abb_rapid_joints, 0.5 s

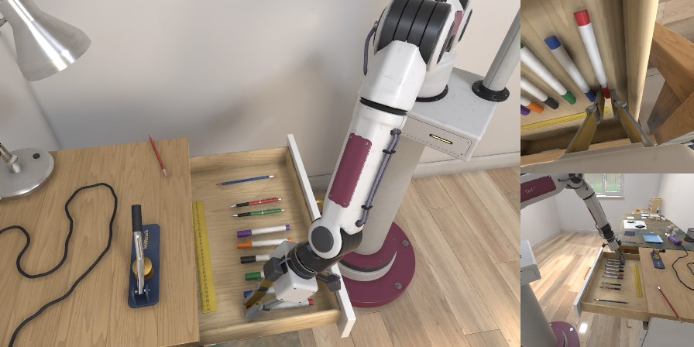R joints -6 66 84 110 -26 -63, 691 -46 22, 36 -38 -85, 73 68 0, 14. Camera 971 168 804, -56 -39 -73, -58 81 1
MoveAbsJ [-6.0,65.9,84.4,109.9,-26.2,-63.3], vmax, fine, tool0;
g_MoveTo 14.2;

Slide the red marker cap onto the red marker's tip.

MoveAbsJ [-9.8,63.7,90.7,104.5,-26.7,-53.3], vmax, fine, tool0;
g_MoveTo 11.5;
